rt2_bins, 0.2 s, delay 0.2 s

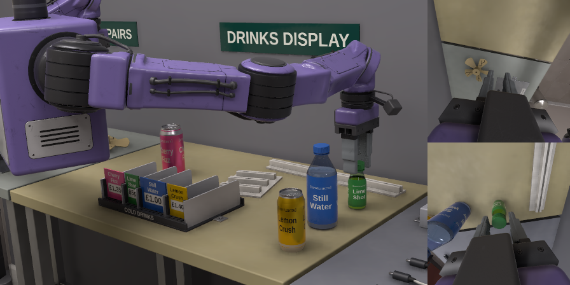R 640 -181 95, -1 0 -100, 92 39 -1, 44. L 275 491 242, 1 1 -100, -92 -39 -1, 24. Base. Camera -150 -1230 494, 39 88 -25, 91 -42 -6

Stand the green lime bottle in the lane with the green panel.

0 128 128 128 128 128 128 146 128 128 128 128 128 128 190 128 128 128
